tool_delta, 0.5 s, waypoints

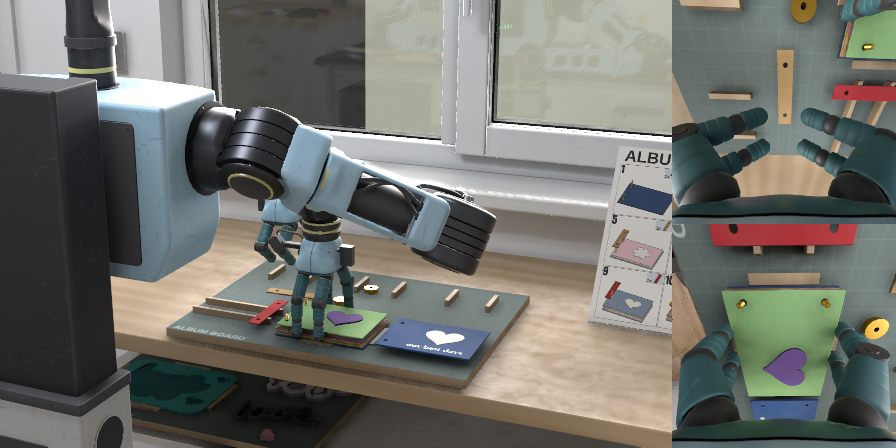R -26 675 1649, 1 100 1, 41 -1 91, 103, tips 19 -59 132, 19 60 132, -19 59 132, -19 -59 132. L -89 643 1806, 0 100 0, -39 0 -92, 28, tips 19 22 109, 19 -22 109, -19 -22 109, -19 21 109. Base. Camera 1513, 0 30 95, 100 1 0

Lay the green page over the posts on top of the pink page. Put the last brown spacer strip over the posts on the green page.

R500500503501501500485t500501501i500497501m500498501r500501501 L507500495500500500501t500500500i500501500m500500500r500500500 B500499501
